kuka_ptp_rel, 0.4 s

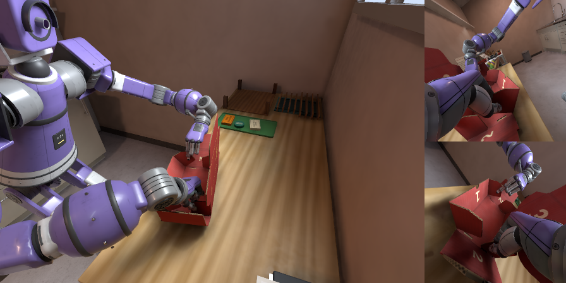R joints 91 43 -70 91 92 -56 -59, 559 -102 867, 28 1 -96, -2 100 1, 0, tips 16 40 124, 17 52 125, 6 45 63, -10 43 56. L joints 73 42 -46 85 112 -75 -65, 483 104 877, -13 -35 -93, 0 94 -35, 0, tips 16 -38 124, 17 -50 125, 6 -43 69, -10 -40 61. Torso joints 404. Base. Camera 691 -450 1372, -16 79 -59, 98 19 -2

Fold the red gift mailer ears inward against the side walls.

R: PTP_REL {A1 0.14, A2 -0.10, A3 0.08, A4 -0.21, A5 0.12, A6 -0.19, A7 -0.08}
R: GRIP(0.2)
L: PTP_REL {A1 0.38, A2 -0.45, A3 -0.34, A4 -0.82, A5 -1.25, A6 0.32, A7 -0.90}
L: SET_middle({middle_x 0.0, middle_y -0.1, middle_z -3.6})
L: SET_ring({ring_x 0.0, ring_y -1.0, ring_z -3.1})
